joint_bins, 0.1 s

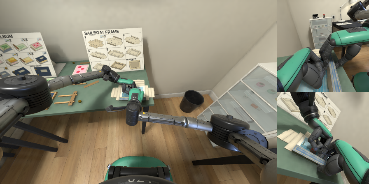R joints 53 21 -83 109 -16 -89 86, 489 33 26, 42 -2 -91, 91 -6 42, 19, tips 14 26 125, 21 59 124, 4 61 125, -12 61 121, -28 58 109. L joints 83 27 -102 55 -25 66 113, 514 40 15, -48 -34 -81, -26 94 -24, 0, tips 21 -44 80, 18 -46 124, 6 -44 74, -10 -40 66, -23 -39 59. Torso joints 207. Base. Head 1 41. Camera 156 1 489, 63 1 -77, 1 -100 0

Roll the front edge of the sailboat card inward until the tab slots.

127 128 127 129 124 127 130 12 128 128 128 128 128 128 128 128 128 128 128 128 128 128 128 128 125 129 122 128 131 127 0 128 128 128 128 128 128 128 128 128 128 128 128 128 128 128 128 128 128 128 128 128
